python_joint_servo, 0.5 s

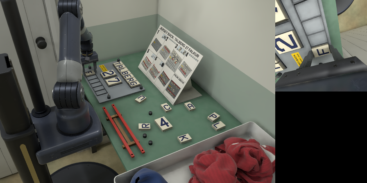R joints -63 47 85 0 48 154, 275 425 33, 0 0 -100, -100 2 0, 59. Torso joints 480. Base. Camera -82 -910 925, 36 70 -61, 89 -46 0
arm.servo_j([-1.101, 0.821, 1.486, 0.004, 0.834, 2.685])
arm.gripper.move(0.059)
torso.move(0.480)
base.move(0.000, 0.000, 0.000)

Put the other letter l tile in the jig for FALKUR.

arm.servo_j([-1.099, 0.815, 1.482, 0.005, 0.845, 2.683])
arm.gripper.move(0.064)
